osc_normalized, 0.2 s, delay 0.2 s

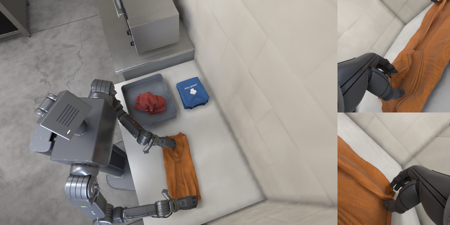R 516 -247 28, 38 7 -92, 90 23 38, 33, tips 13 17 104, 18 62 105, 3 62 105, -10 62 102, -23 64 92. L 385 49 32, 36 6 -93, -92 16 -35, 32, tips 13 -17 104, 18 -62 105, 4 -62 105, -11 -62 102, -23 -64 92. Base. Camera 448 -218 1208, -7 39 -92, 100 5 -5

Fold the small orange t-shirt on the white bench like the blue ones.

[0.000, 0.000, 0.000, 0.000, 0.000, 0.000, 0.19, 0.000, 0.000, 0.000, 0.000, 0.000, 0.000, 0.000, 0.000, 0.000, 0.000, 0.000, 0.000, 0.000, 0.000, 0.000, 0.000, 0.000, 0.000, 0.000, 0.000, 0.000, 0.20, 0.000, 0.000, 0.000, 0.000, 0.000, 0.000, 0.000, 0.000, 0.000, 0.000, 0.000, 0.000, 0.000, 0.000, 0.000, 0.000, 0.000, 0.000]
